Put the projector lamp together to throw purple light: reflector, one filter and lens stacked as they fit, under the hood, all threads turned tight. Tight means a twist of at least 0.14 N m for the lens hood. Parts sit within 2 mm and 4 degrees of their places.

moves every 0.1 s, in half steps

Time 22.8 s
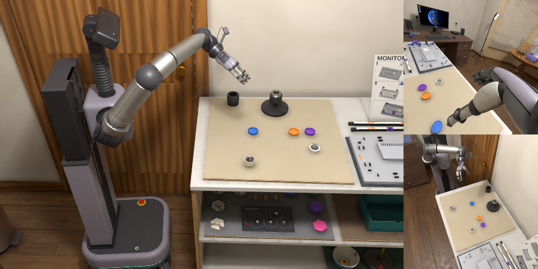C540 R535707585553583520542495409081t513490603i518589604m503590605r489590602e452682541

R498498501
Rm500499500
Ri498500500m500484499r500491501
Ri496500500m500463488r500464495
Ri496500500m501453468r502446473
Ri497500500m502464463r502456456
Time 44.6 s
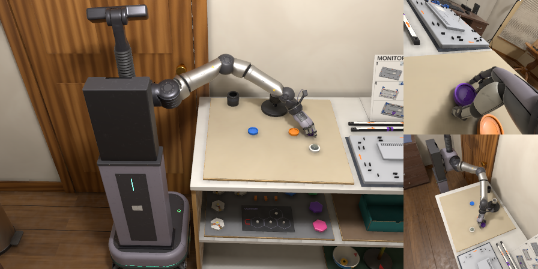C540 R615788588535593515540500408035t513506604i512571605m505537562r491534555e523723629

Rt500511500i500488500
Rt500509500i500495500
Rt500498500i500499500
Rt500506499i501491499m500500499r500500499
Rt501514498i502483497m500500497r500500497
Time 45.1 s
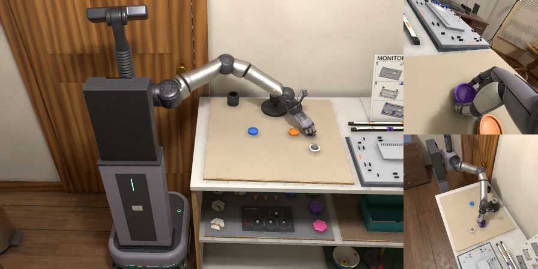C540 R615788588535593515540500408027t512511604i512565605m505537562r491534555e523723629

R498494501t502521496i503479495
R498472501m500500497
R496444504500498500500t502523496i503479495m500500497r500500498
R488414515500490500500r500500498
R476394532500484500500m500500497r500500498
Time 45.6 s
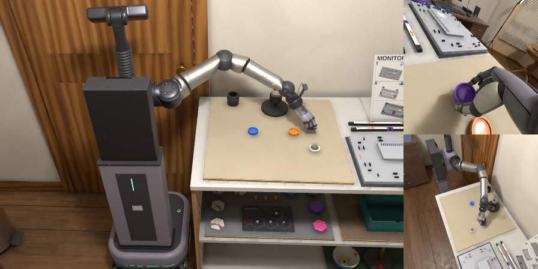C540 R614778590534593516543500410026t513512604i514564605m505537557r491534551e521718630

R459388557500476500500r500500498
R446396579500472500500
R433414597500468500500i501478494m500500498r500501498
R427432609500466500500
R422448616501466502500e408438535
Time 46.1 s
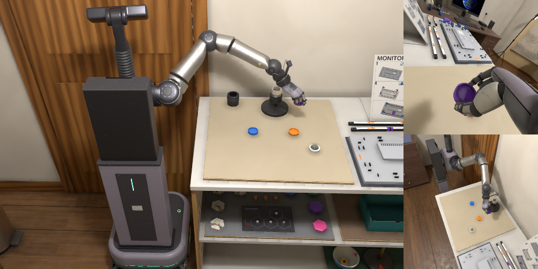C540 R601759609530592523562499421026t513512605i512564605m505537554r491535548e506699637

R421458619501468502500i503478495m500501498r500501499
R420468617501470502500
R425478610501474502500
R440496589500482500500
R457510565500488500500
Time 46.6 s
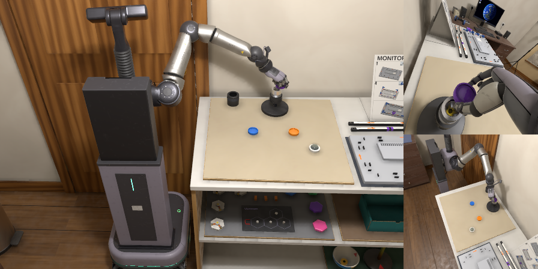C540 R586754631525593528575500434026t513512605i513564605m505538552r491536547e486690643

R474516538
hold
hold
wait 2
R499500498
R498504496497500504500
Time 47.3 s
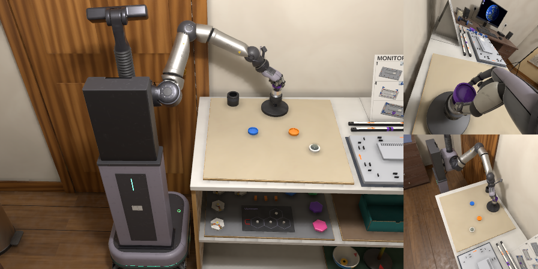C540 R583756636524593529577500436026t513512605i513564605m505538552r491536547e484691645

R498508496496500504500
R499510498
R497510499
R497510499
R497510499
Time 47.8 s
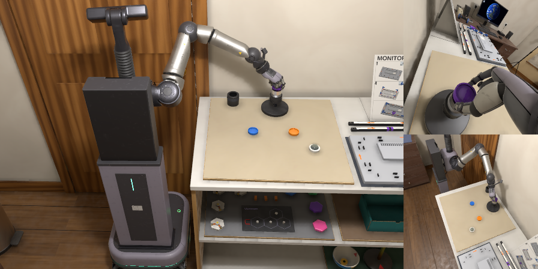C540 R583758635522594527577500436026t513512605i513564605m505538552r491536547e485692646

R497510499
R498508501
hold
hold
R497500499
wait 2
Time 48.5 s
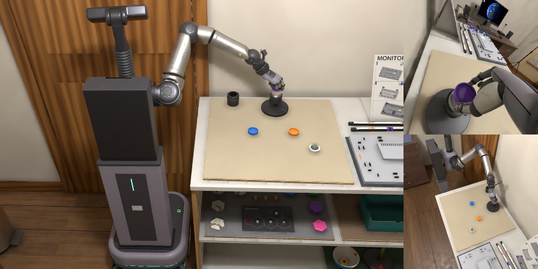C540 R583760635522594527577500436027t513511605i513564605m505538552r491536547e485692646

Rt501512499i501487498
R499498498t500501500i500499500
R500496500t500499500i500501500
Rt500498500i500503500
R498494501t500497500i500503500
R498488496t500494500i500507500m500499502r500499502
R499476485t500489500i500513500m500499505r500499504
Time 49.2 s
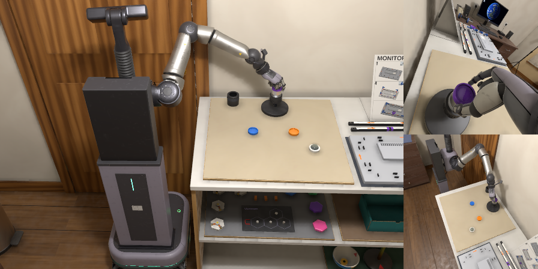C540 R583759635522594527577500436035t513506605i513570606m505537553r491535548e485692646

R502466465499502498500t500491500m500499507r500499504
R512472431499510498500m500499506r500499505
R525490400499518498500i499502500m500500505r500499504
R534510377500526500500
R540524367502532499500t499501500r500500502
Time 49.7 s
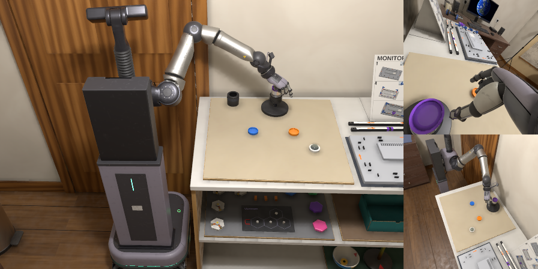C540 R587756620525594525571500430047t513498605i513580606m505536561r491534554e490690641

R541532365501536497500m500500501
R541536365501540497500
R542538366499540498500
R542540366499540498500
R543544368501540497500
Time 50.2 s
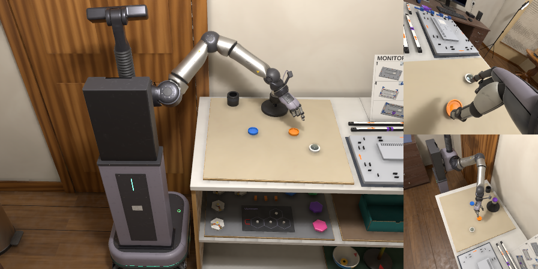C540 R599765587532593516545500411046t512499605i512580606m505536562r491534555e508698634

R542546371501538497500
R543548377501534497500
R541550387499528498500
R536550412499520498500
R529546443499512498500
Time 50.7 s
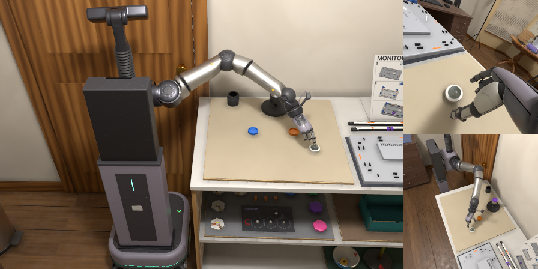C540 R608776563536593509524500403046t512499605i512580606m505536562r491534555e524714622

R517530471
R506514490499502498500
hold
R498498501
hold
R500500500
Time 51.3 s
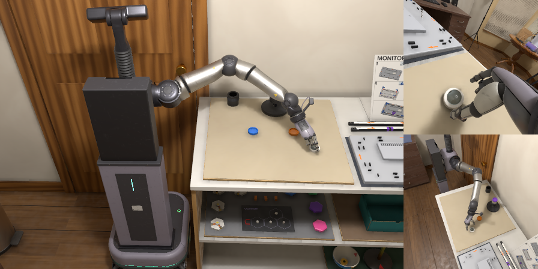C540 R610779560537593508523500403046t512499605i512580606m505536562r491534555e526718618

R504508503
R506520504
R509530504
R511536504501500497500
R512532505
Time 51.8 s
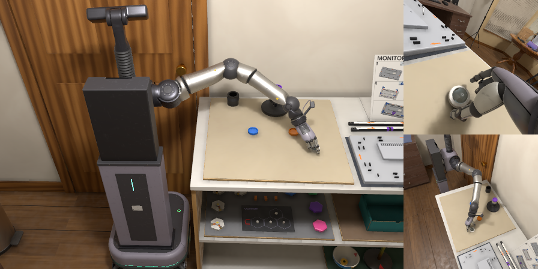C540 R612784561537593508523500403046t512499605i512580606m505536562r491534555e528722617

R511528504
R506518504500500500500
hold
hold
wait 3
Rt500507500i500494500
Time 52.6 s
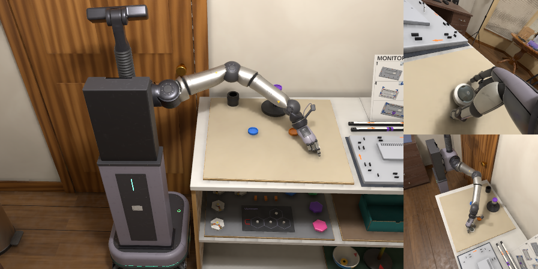C540 R614788561537592509523500403046t512499605i512580606m505536562r491534555e529725616

Rt500511500i500490500
Rt500511500i500490500
Rt500509500i500491500
Rt500508500i500490500
Rt500508500i500491500
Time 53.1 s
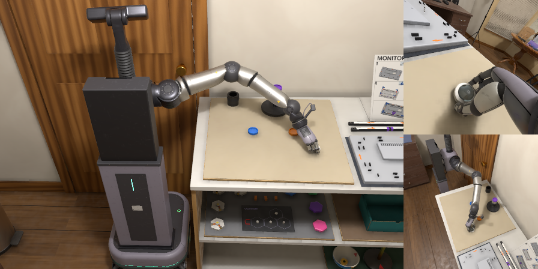C540 R614788561537592509523500403027t512512605i512567606m505536562r491534555e529725616

Rt501500499i501496499
Rt501509499i501489498m500500498r500500498
Rt502517497i503481496m500500497
Rt501521496i502480495r500500497
R495484507t502524495i503478495m500500497
R491462518500498500500m500500497r500500498
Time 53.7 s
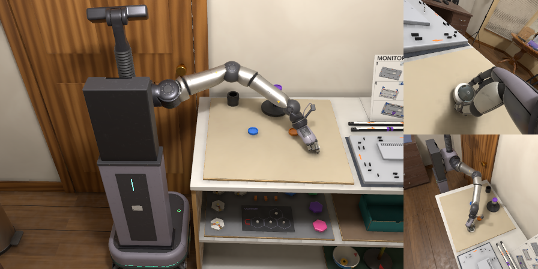C540 R614788561537592509523500403025t513512605i513564605m505536559r491534553e528724616

R482440545500492500500r500500498
R468426574500484500500i502478494m500500497r500500498
R458418602500478500500
R450418617500472500500m500500498r500501498
R447420626500466500500
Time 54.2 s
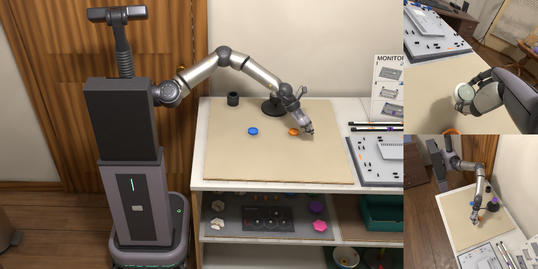C540 R607773578536592513534500406025t513512605i513564605m505536555r491534550e519710628

R447424630500462500500m500501498r500501498
R445426631500462500500
R446428633499460503500
R446430633499462503500r500501499
R447432634501462502500
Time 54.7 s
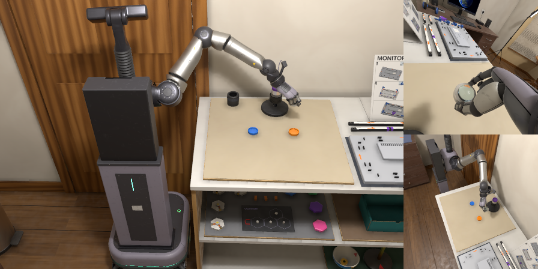C540 R597759604532592522557500418026t513512605i513564605m505537553r491535548e499693637

R444442634500464500500e415470532
R444454634500468500500
R453480616500476500500
R466514582501484502500
R481532546501490502500
